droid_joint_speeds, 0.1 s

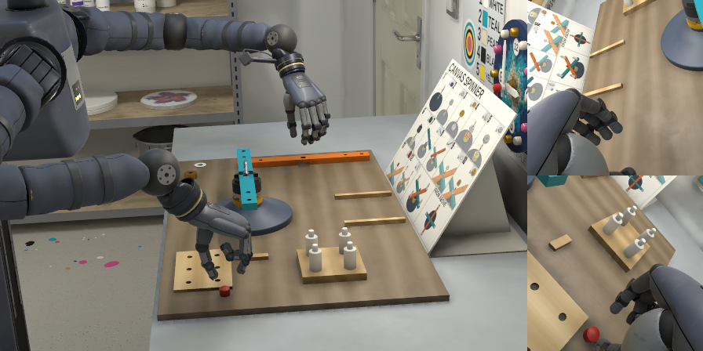R joints -47 73 33 128 62 -49 16, 397 -374 910, 0 0 -100, 96 27 0, 19, tips 15 23 124, 15 70 125, 6 44 75, -10 40 67, -22 39 59. L joints 74 48 -77 90 97 -59 -29, 574 170 957, -2 0 -100, -43 90 0, 41, tips 15 -19 124, 21 -74 125, 4 -75 126, -13 -75 121, -27 -77 110. Torso joints 709. Base. Camera 408 -1687 1569, 4 93 -35, 100 -6 -4

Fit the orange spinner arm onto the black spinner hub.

[0.00, 0.00, 0.00, 0.00, 0.00, 0.00, 0.00, 0.80, 0.000, 0.000, 0.000, 0.000, 0.000, 0.000, 0.000, 0.000, 0.000, 0.000, 0.000, 0.000, 0.000, 0.000, 0.000, -0.05, -0.19, 0.16, -0.78, 0.45, -0.50, -1.34, 0.58, 0.000, 0.000, 0.000, 0.000, 0.000, 0.000, 0.000, 0.000, 0.000, 0.000, 0.000, 0.000, 0.000, 0.000, 0.000, 0.000, 0.000, 0.000, 0.00]
